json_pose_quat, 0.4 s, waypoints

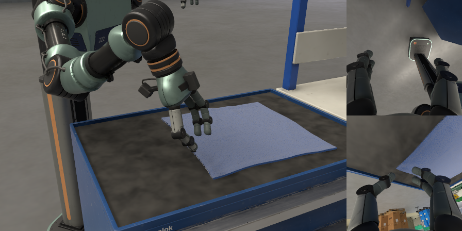R 611 -519 1046, 34 17 -93, 7 98 20, 35, tips 0 -28 145, 12 24 146, -12 24 146. L 314 325 1220, 0 0 -100, 0 -100 0, 126, tips 0 75 145, 12 -74 147, -12 -74 147. Camera 785 -1105 1350, -33 86 -39, 94 35 -1
{"right": {"position": [0.611, -0.519, 1.046], "rotation": [0.167, 0.051, 0.980, 0.094], "gripper": 0.035, "thumb": [0.000, -0.028, 0.145], "index": [0.012, 0.024, 0.146], "middle": [-0.012, 0.024, 0.146]}, "left": {"position": [0.314, 0.325, 1.220], "rotation": [0.001, -1.000, 0.000, 0.001], "gripper": 0.126, "thumb": [0.000, 0.075, 0.145], "index": [0.012, -0.074, 0.147], "middle": [-0.012, -0.074, 0.147]}}

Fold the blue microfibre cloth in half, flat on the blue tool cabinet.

{"right": {"position": [0.657, -0.513, 1.019], "rotation": [0.108, 0.018, 0.993, 0.051], "gripper": 0.036, "thumb": [0.000, -0.027, 0.146], "index": [0.012, 0.026, 0.147], "middle": [-0.012, 0.026, 0.147]}, "left": {"position": [0.314, 0.326, 1.220], "rotation": [0.000, -1.000, 0.000, 0.000]}}
